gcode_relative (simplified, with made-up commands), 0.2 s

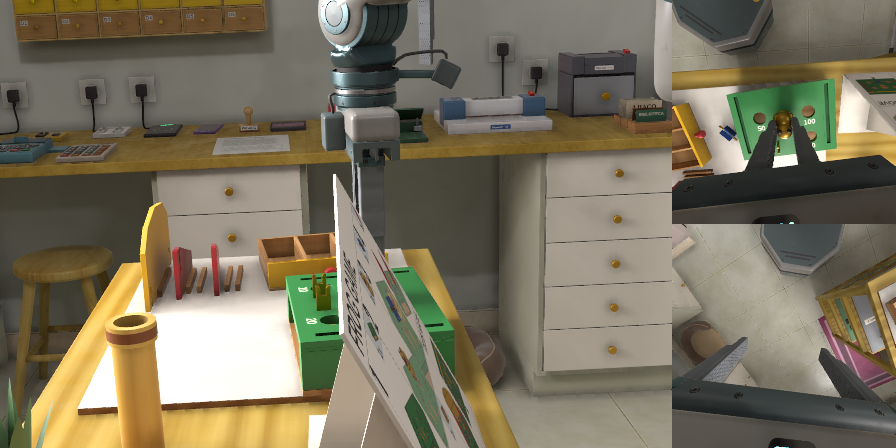R 600 -36 249, 0 0 -100, 0 100 0, 128. L 261 608 110, 0 0 -100, -67 74 0, 26. Base. Camera -269 1406 406, 56 -78 -26, -82 -57 -4

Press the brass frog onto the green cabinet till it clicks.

T2 G91 G1 X-0.2 Y0.1 Z-8.0 A0.0 B-0.4 C0.0 S0.0
